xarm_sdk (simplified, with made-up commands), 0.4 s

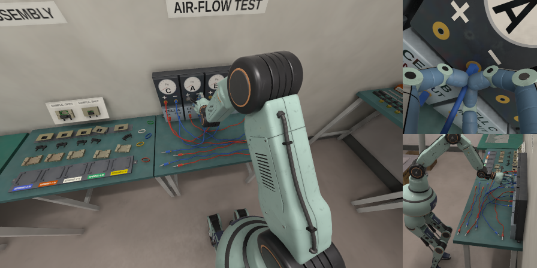R 669 102 164, 94 5 -34, 17 -94 31, 3, tips 0 -11 132, 5 3 129, -11 6 132. Base. Head -10 54. Camera 41 197 693, 58 -10 -81, -17 -98 0
arm.set_servo_cartesian([668.9, 102.3, 164.0, 137.9, -62.3, 48.9])
arm.set_gripper_position(18)
arm.move_thumb(0.0, -10.7, 131.8)
arm.move_index(5.0, 3.0, 129.3)
arm.move_middle(-10.5, 6.0, 132.0)
base.move(0.0, 0.0, 0.0)
head.move(-10.0, 54.0)

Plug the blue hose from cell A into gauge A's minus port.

arm.set_servo_cartesian([681.3, 102.0, 163.2, 137.3, -62.7, 49.3])
arm.set_gripper_position(0)
arm.move_thumb(0.0, 3.0, 123.7)
arm.move_index(-8.0, -4.3, 120.2)
arm.move_middle(7.5, -4.3, 118.8)
base.move(0.1, -0.1, 0.0)
head.move(-10.1, 53.9)
